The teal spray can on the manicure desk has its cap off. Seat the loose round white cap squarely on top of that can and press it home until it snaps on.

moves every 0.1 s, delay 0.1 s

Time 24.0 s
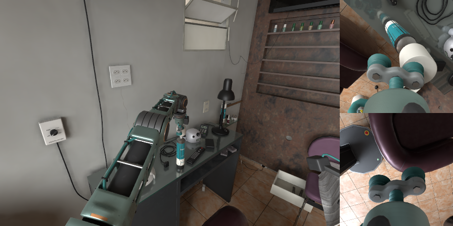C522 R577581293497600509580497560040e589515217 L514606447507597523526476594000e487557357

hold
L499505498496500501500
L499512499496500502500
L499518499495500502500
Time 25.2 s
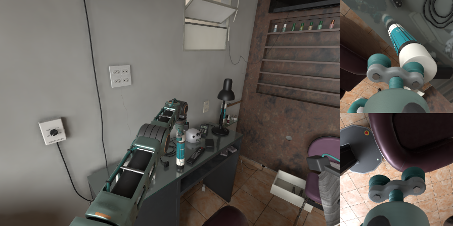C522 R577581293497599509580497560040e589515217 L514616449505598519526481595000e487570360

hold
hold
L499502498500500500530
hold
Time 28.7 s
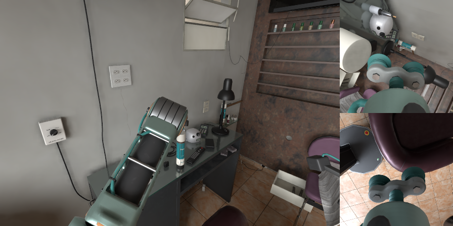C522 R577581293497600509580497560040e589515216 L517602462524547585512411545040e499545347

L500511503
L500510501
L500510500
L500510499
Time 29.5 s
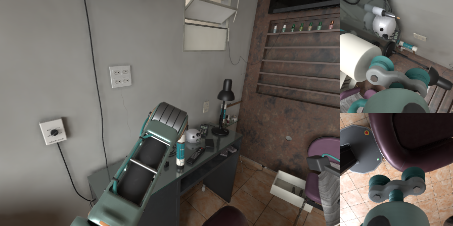C522 R577581293497599510580497560040e589515217 L517608464524546586512411544040e499549350

hold
L499510501
L499502502
L499492500
L498482493499500501500
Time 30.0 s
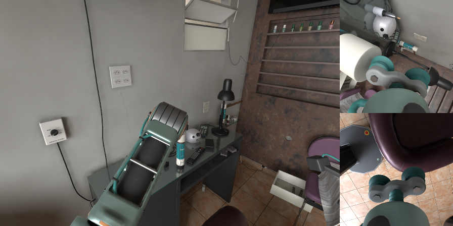C522 R577581293497599510580497560040e589515217 L517608463524547585512412545040e499548350

L495474482498500501500
L492476468496500501500
L489483461495500501500
L489489463495500501500
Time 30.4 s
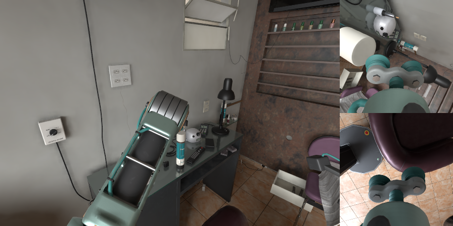C522 R577581293497600509580497560040e589515217 L515598453523551583513414549040e499534339

L491493470496500501500
L493496478497500501500
L495497484497500501500
L498497491
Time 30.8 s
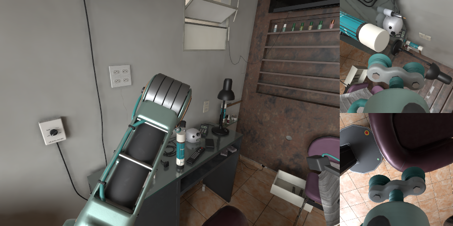C522 R577581293497600509580497560040e589515216 L511596442523554581514416553040e499527333

hold
hold
hold
hold
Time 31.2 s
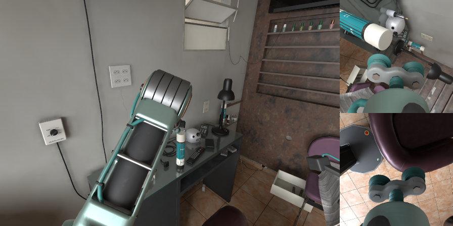C522 R577581293497600509580497560040e589515217 L511595440522556580515417554040e499525332

hold
hold
hold
hold
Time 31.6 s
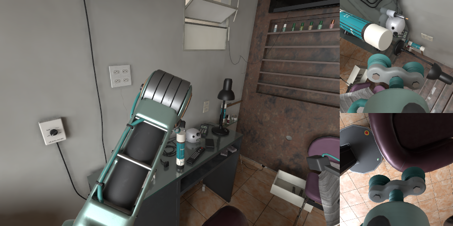C522 R577581293497600509580497560040e589515217 L511595440522556580515417554040e499525332

hold
hold
hold
hold
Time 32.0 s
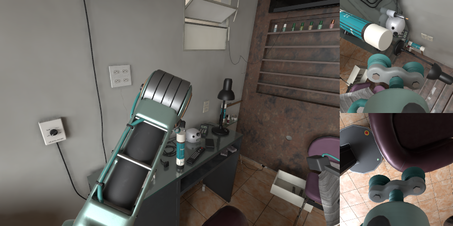C522 R577581293497600509580497560040e589515216 L511595440522556580515417554040e499525332

done
